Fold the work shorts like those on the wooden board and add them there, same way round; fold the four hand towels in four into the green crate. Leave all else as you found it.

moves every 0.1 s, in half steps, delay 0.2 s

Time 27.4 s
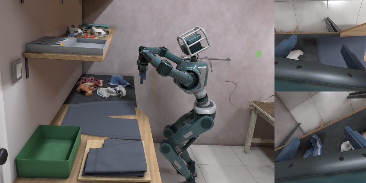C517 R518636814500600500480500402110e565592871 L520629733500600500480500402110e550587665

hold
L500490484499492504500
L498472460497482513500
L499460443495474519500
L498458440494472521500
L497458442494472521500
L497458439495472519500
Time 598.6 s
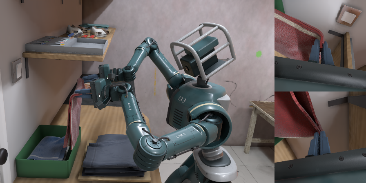C517 R440579550402517495484401499004e520547619 L442582507406516529483401500007e517597423

R463502499 L463502499
R466506498501500498500 L467508497
R483520499501500493500 L483524499501500493500
R503536500500500487500e497500498 L503540500501500486500
R514542501501500483500 L513546500502500484500
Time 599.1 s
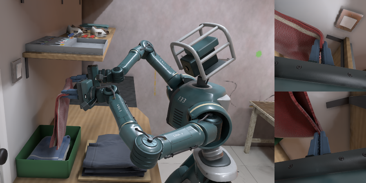C517 R427580550401515495485401499004e514551616 L430584506405514529486401500007e515598426

R510542500501500483500 L510548500502500484500
R487546500501500483500 L487548500500500484500
R463544499501500486500 L463546499500500484500
R451544497501500486500 L451544497501500486500
R450544496501500486500 L450544496501500486500
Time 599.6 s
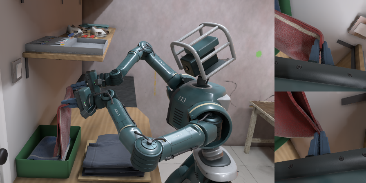C517 R427591550404529495471404499004e512552616 L429596506408527529472404499007e515600426

R442546496501500488500e475524470 L445544495501500488500
R435548495500500490500e472530465 L440546496500500490500
R431550494500500490500 L437548493500500490500
R430548496500498490500e464556474 L438546495499500492500
R437544496501498493500e467556477 L442542496501500493500
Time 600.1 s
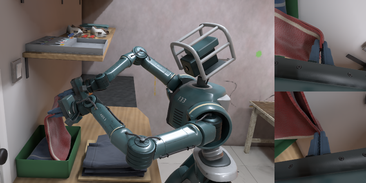C517 R412603549408540496460408498004e505559608 L414608506412537530460408498007e510602433

R446540498501500496500 L446540498501500493500
R448536498501500496500 L448538498
R454538497499500494500 L454538497499500494500
R481550498500500490500 L477552497501500488500
R514562501500500484500 L503566500501500483500
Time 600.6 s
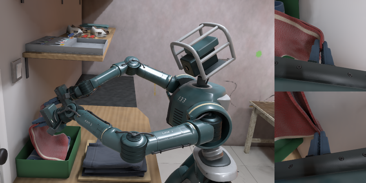C517 R395615548411546496454411497003e497572600 L398620505415543530455411498007e505604443

R548568504501500476500 L530566501501498476500
R568568505503500467500 L549556503502498468500
R564552502503500467500 L549544503502498466500
R552538502502500468500 L540532501499498469500e497488500
R543532503502500471500 L533526503498498470500e495484506
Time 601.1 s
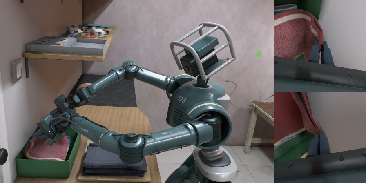C517 R401632548421562496438421497003e496577600 L401635505424558530439421497007e504608445

R540530504502500471500 L533524503498496470500
R536528503501500473500 L532520502498496473500
R530524503503500474500 L527518501498498473500
R529522502503500474500 L524516501498498473500
R527520501501500476500 L523516503497498475500
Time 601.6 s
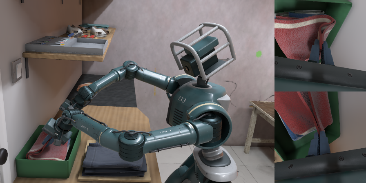C517 R413641549441581497420441495003e496578602 L411643505442577527420440496007e504605446

R517512501501502486500 L514510501
L506502499499500494500
hold
hold
hold
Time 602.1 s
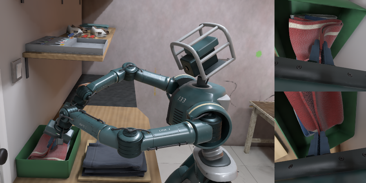C517 R418645549455589498411454495003e495580601 L415646505455586525411454496007e502604449

hold
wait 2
R487482500499500512500 L490484500501500511500
R473466499498500522500 L480470500503502522500
R467458497497500526500 L476462499502504527500
R467458497497498526500e506478499 L476464499502504527500
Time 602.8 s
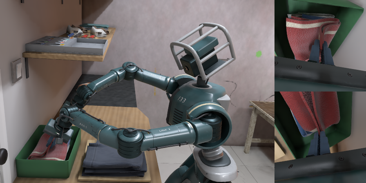C517 R416642549449586498414449496003e495579602 L414644506450583526414449496007e503604449

R466458498499500527500 L477462500503502528500
R470456497498500529500 L478460498503502528500
R477452497498500529500 L486456499502502527500
R484446500497500526500 L493452499499502527500e510490477
R490442500497500526500 L494448501499502527500e508486481
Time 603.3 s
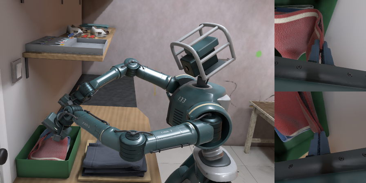C517 R407631548429571496430429496003e497574602 L408633505432567529429429496007e505604444

R491442498499500527500 L494448501499502527500
R488442499499500527500 L496448499499502527500
R493440499497500526500 L498444499499500527500
R519434502499500524500 L520438500500500526500
R543428503499500524500e527460531 L545430505499500524500
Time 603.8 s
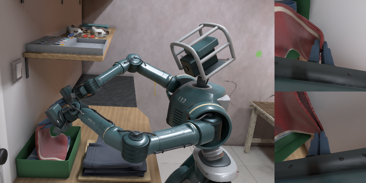C517 R404615548414551496449414497003e500568604 L406619505417548530449414498007e507602439

R556424503499500524500e531458532 L556424503499500524500
R556428503498500522500e529464531 L556426503500500523500
R550442504498500519500e526474528 L549440503500500520500
R548452504499500517500 L545452505499500517500
R546458503500500516500 L543458503499500514500
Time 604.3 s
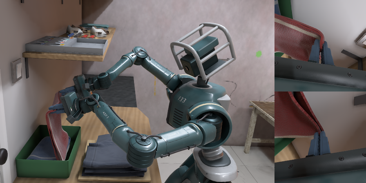C517 R417596549405531495469405499003e506559612 L419600506409529529469405498007e512600430

R546458503499502514500 L542458502498500516500
R546458503498502516500 L543458503499500517500
R543462503499500514500 L542464502499500514500
R532488502 L529488502
R517514501501500498500e503494500 L514514501501500498500
